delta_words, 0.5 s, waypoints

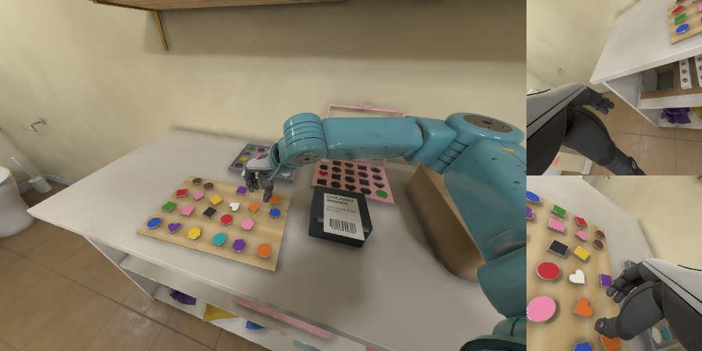R -9 329 346, -1 100 2, -62 -2 79, 37, tips 15 21 125, 24 73 125, 6 73 125. L -446 297 21, 0 100 0, 41 0 -91, 96, tips 15 12 123, 21 -106 124, 4 -106 125. Base. Head -24 38. Camera 381, 0 62 79, 100 0 0

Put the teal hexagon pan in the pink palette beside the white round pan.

R left 85 down 6 near 105 ccw 6 open 1t500500500i500500500m500500500 L right 0 tipaway 0 B500500500 E501500
